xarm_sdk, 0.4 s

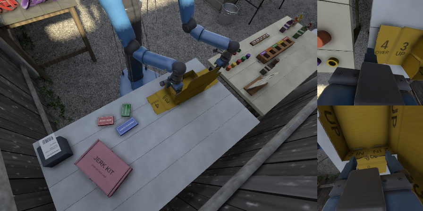R 506 -53 82, 2 1 -100, 100 -2 2, 86. L 524 353 50, 0 -7 -100, -6 -100 7, 0. Base. Camera 827 -465 893, -32 31 -90, 57 82 8
right.set_servo_cartesian([505.9, -53.5, 82.4, 179.1, -0.3, 89.1])
right.set_gripper_position(779)
left.set_servo_cartesian([523.7, 353.1, 49.6, 175.7, 0.0, -3.7])
left.set_gripper_position(0)
base.move(0.0, 0.0, 0.0)

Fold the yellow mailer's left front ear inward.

right.set_servo_cartesian([500.7, -54.8, 63.1, 180.0, -0.1, 89.1])
right.set_gripper_position(797)
left.set_servo_cartesian([525.5, 353.2, 44.5, 176.1, 0.0, -3.2])
left.set_gripper_position(1)
base.move(-0.1, 0.0, 0.0)
